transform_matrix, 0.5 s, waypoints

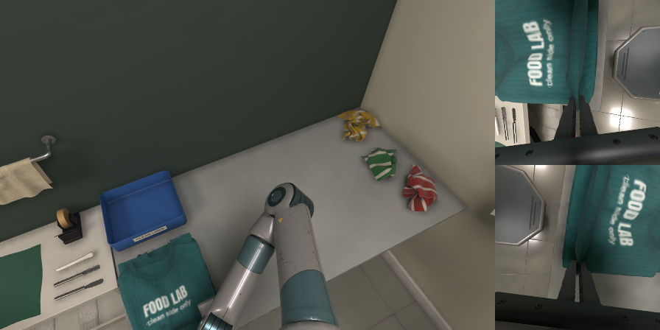R 368 -136 102, 31 0 -95, 95 4 31, 7. L 368 91 102, 31 0 -95, -94 -18 -31, 8. Base. Camera 141 -182 1119, 56 -23 -79, -42 -91 -4
right matrix: -0.036 0.949 0.313 0.368 0.999 0.037 0.001 -0.136 -0.011 0.313 -0.950 0.102; gripper: 0.007
left matrix: 0.169 -0.935 0.311 0.368 -0.984 -0.177 0.003 0.091 0.052 -0.307 -0.950 0.102; gripper: 0.008
base: 0.000 0.000 0.000

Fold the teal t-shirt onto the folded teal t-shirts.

right matrix: -0.029 0.952 0.306 0.366 1.000 0.031 -0.002 -0.136 -0.012 0.305 -0.952 0.099
left matrix: 0.168 -0.937 0.305 0.367 -0.984 -0.176 0.003 0.091 0.051 -0.301 -0.952 0.100; gripper: 0.007
